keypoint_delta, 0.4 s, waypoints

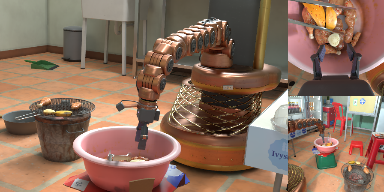R 12 527 1384, -13 99 -2, -15 0 99, 64. Camera 839, 1 25 97, 100 -5 0

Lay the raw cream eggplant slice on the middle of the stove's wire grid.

R500521501
